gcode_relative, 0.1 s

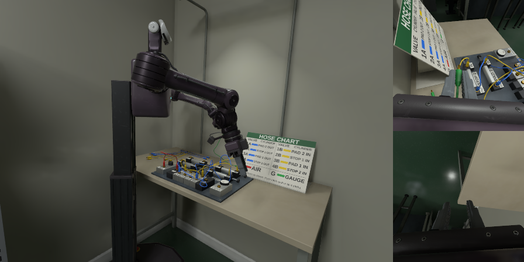R 406 -433 1076, 34 -19 -92, 50 87 0, 30. L 539 201 1111, 34 -75 -57, -91 -41 0, 11. Base. Camera 113 -1111 1339, 15 97 -16, 99 -15 4

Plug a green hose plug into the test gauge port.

T2 G91 G1 X-1.6 Y-0.5 Z27.2 A-0.2 B-0.1 C-0.8 S0.0
